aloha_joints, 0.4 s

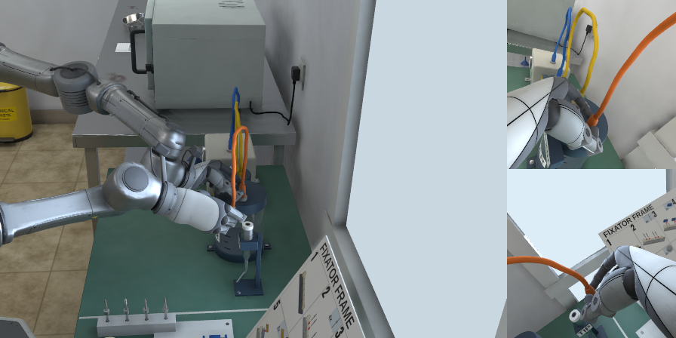R joints 70 57 -71 87 40 -32 125, 869 -196 246, 40 73 -55, 86 -51 -4, 2, tips 18 39 122, 18 66 123, 7 49 68, -11 47 60. L joints 95 2 -87 27 -140 83 -16, 872 -9 187, 84 1 -55, 4 -100 4, 6, tips 18 -38 122, 18 -70 124, 7 -49 67, -11 -47 60. Torso joints 673. Base. Camera 990 -1242 919, -7 88 -48, 99 10 4
[1.665, 0.036, -1.513, 0.473, -2.441, 1.455, -0.277, 0.06, 0.018, -0.038, 0.122, 0.018, -0.070, 0.124, 0.007, -0.049, 0.067, -0.011, -0.047, 0.060, 1.225, 0.987, -1.234, 1.520, 0.695, -0.563, 2.178, 0.02, 0.018, 0.039, 0.122, 0.018, 0.066, 0.123, 0.007, 0.049, 0.068, -0.011, 0.047, 0.060, 0.673, 0.000, 0.000, 0.000]

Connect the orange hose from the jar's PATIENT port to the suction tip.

[1.679, 0.122, -1.539, 0.686, -2.414, 1.544, -0.197, 0.14, 0.017, -0.029, 0.122, 0.017, -0.074, 0.124, 0.007, -0.048, 0.078, -0.011, -0.045, 0.069, 1.225, 0.987, -1.234, 1.522, 0.693, -0.564, 2.179, 0.00, 0.019, 0.049, 0.118, 0.020, 0.057, 0.120, 0.007, 0.049, 0.068, -0.011, 0.047, 0.060, 0.673, 0.000, 0.000, 0.000]
